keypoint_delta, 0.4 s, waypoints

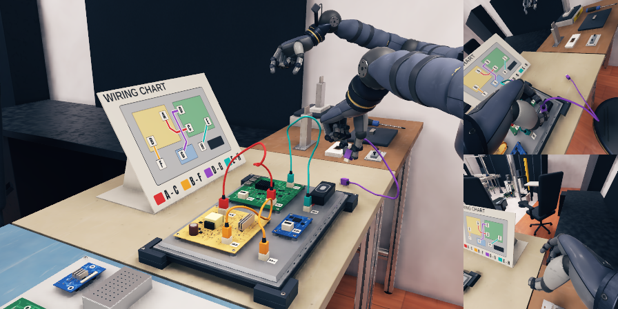R 167 160 1374, -28 79 -55, -88 2 47, 40, tips 15 9 124, 15 84 126, 7 44 74, -10 40 66, -22 39 59. L 250 272 865, 13 99 9, 44 2 -90, 4, tips 17 -33 124, 16 -59 125, 7 -46 63, -10 -43 56, -22 -42 51. Camera 425, 0 31 95, 100 0 0

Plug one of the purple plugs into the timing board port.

R500500500496500503504500499t500500500i500500500m500500500r500500499l500500500 L428503407529488541525488528t500477491i504521491m500501501r500500500l500500500
